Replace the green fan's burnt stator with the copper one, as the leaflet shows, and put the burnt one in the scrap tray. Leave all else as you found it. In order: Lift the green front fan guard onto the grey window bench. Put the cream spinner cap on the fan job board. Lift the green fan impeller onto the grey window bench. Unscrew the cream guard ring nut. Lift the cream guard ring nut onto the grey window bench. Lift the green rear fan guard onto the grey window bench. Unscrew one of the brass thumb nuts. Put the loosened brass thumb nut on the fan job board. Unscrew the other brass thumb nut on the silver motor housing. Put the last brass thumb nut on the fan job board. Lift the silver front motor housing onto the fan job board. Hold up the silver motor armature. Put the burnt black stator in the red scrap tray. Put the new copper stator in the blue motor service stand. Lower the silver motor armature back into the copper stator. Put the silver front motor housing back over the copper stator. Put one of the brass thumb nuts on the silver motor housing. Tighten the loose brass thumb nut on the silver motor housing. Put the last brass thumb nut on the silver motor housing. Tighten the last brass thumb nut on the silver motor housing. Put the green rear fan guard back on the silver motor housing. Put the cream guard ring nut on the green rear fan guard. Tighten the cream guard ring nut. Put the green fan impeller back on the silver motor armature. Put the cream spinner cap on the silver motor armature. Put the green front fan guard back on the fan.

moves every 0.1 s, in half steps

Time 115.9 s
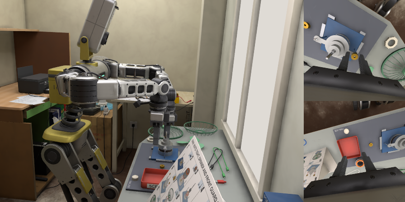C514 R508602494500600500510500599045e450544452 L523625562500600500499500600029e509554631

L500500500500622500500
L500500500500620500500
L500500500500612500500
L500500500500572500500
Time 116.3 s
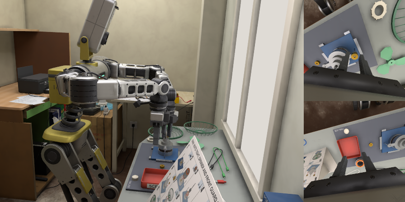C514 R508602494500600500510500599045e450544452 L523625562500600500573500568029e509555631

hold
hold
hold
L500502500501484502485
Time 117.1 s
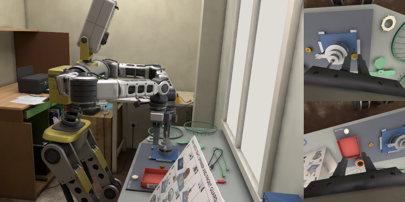C514 R508602494500600500510500599045e450544452 L523625562500600500527500596019e509554631

L500500500500378500500
L500500500500378500500
L499500498500380500500
L499500498500380500500
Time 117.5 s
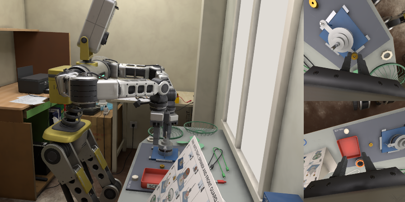C514 R508602494500600500510500599045e450544452 L523625562500600500442500581019e509554631

L499500498500380500500
L499500498500378500500e500494500
L500500497500378500500
L500500497500380500500
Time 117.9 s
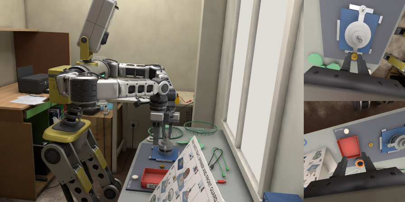C514 R508602494500600500510500599045e450544452 L523625562499600500400499505019e509554631

L500500497500380500500
L502500499499378498500
L502500499499378498500
L502500499500380500500
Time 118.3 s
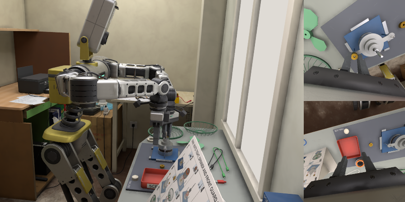C514 R508602494500600500510500599045e450544452 L523625562500600500433500426019e509554631

L502500499500380500500
L502500499502378499500e500494497
L502500499502378499500
L502500499500378500500
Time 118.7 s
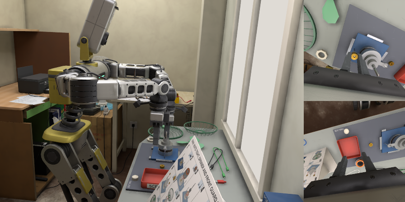C514 R508602494500600500510500599045e450544452 L523625562500600500516500401019e509554631

L502500499500380500500
L502500499500380500500
L502500499500378500500
L502500499500378500500
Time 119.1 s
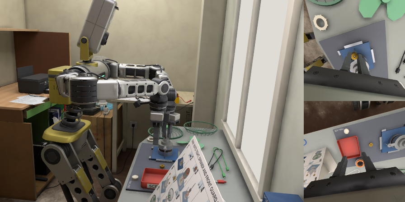C514 R508602494500600500510500599045e450544452 L523625562500600500587500451019e509554631

L500500500500388500500e500492500
L500500500500428500500
hold
hold
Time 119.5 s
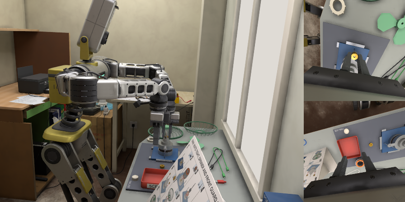C514 R508602494500600500510500599045e450543452 L523625562500600500600500491019e509553631

hold
L500500500500516500510
L500500500500536500509
L500500500500568500500
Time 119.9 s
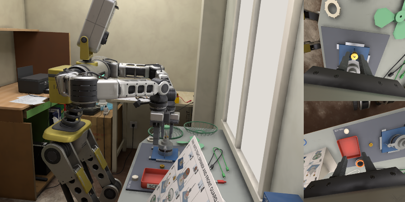C514 R508602494500600500510500599045e450543452 L523625562500600500596500473028e509553631

L500500500500596500500
L501500502500608500500
L501500502500612500500
L500500500500612500500
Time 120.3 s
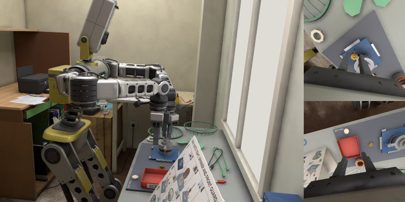C514 R508602494500600500510500599045e450543452 L523625562500600500548500412028e509554631

L500500500500612500500
L500500500500612500500
L500500500500612500500
L500500500499614498500
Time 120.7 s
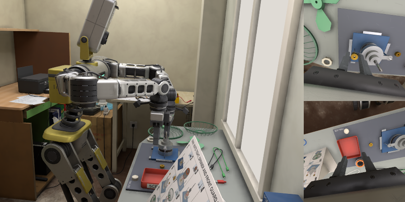C514 R508602494500600500510500599045e450543452 L523625562500600500468500405028e509554631

L499500498499614498500
L500500500500612500500
L500500500500612500500
L502500499500612500500
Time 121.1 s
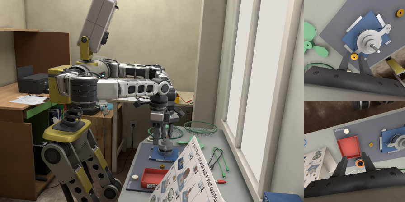C514 R508602494500600500510500599045e450543452 L523625562500600500408500461028e509554631

L500500500500612500500
L500500500500612500500
L500500500500612500500
L500500500500612500500
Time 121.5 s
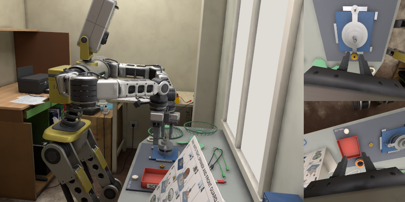C514 R508602494500600500510500599045e450543452 L523624562500600500409500541028e509555631

L500500500500612500500e500494500
L500500500500614500500
L500500500500614500500
L500502500500612500500
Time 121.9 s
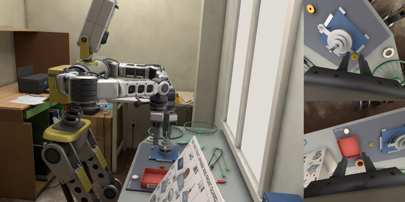C514 R508602494500600500510500599045e450543452 L523625562500600500469500595028e509554631

L500500500500604500500
L500500500500566500500
hold
L500500500500504500500
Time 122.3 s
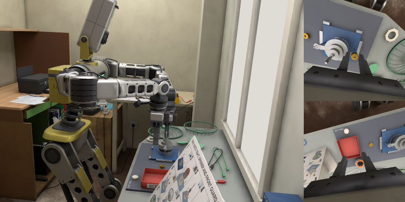C514 R508602494500600500510500599045e450543452 L523625562500600500509500600028e509554631

hold
hold
L500500500500484500486
L500500500500462500500
